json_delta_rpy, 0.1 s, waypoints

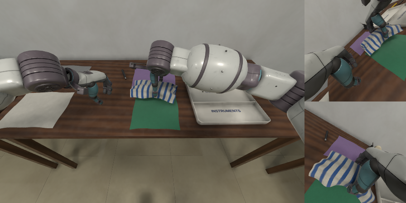R 704 -23 909, 0 1 -100, 99 -17 0, 80, tips 21 5 153, 30 107 154, 6 106 154. L 609 226 933, 9 0 -100, -95 31 -8, 40, tips 21 -28 153, 30 -88 155, 6 -88 155. Base. Head 0 49. Camera 233 0 1323, 66 0 -75, 0 -100 0

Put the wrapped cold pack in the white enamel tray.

{"right": {"position": {"x": -0.1, "y": -0.1, "z": 1.0}, "rotation": {"roll": 0.0, "pitch": -0.2, "yaw": -0.1}, "grip": 0.55, "thumb": {"thumb_x": 1.1, "thumb_y": 19.7, "thumb_z": 0.0}, "index": {"index_x": -0.1, "index_y": -12.3, "index_z": -0.6}, "middle": {"middle_x": 0.1, "middle_y": -7.7, "middle_z": -0.8}}, "left": {"position": {"x": 0.1, "y": 0.0, "z": -0.6}, "rotation": {"roll": 0.0, "pitch": -0.5, "yaw": 0.2}, "thumb": {"thumb_x": 0.4, "thumb_y": -0.6, "thumb_z": 0.0}, "index": {"index_x": 0.0, "index_y": 0.2, "index_z": 0.0}, "middle": {"middle_x": -0.5, "middle_y": 0.2, "middle_z": -0.1}}, "base": {"forward": 1.2, "left": -8.9, "turn_left": 0.0}, "head": {"pan": 0.1, "tilt": -0.1}}
